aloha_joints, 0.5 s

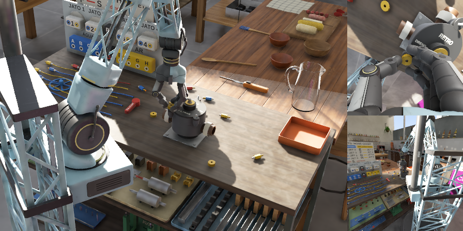R joints -2 23 31 126 -21 36 80, 505 240 973, 0 -1 -100, 85 -52 1, 21, tips 0 -19 175, 30 11 175, 0 26 179, -30 11 175. Torso joints 519. Base. Camera -321 -1158 2010, 43 71 -56, 87 -50 4
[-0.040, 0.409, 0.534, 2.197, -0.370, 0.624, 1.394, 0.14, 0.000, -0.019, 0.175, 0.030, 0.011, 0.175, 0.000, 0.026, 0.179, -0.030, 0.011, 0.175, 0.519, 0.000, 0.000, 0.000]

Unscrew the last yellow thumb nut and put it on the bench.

[0.188, 0.477, 0.802, 2.202, -0.562, 0.677, 0.547, 0.05, 0.000, -0.013, 0.173, 0.030, 0.015, 0.177, 0.000, 0.013, 0.176, -0.030, 0.015, 0.177, 0.519, 0.000, 0.000, 0.000]
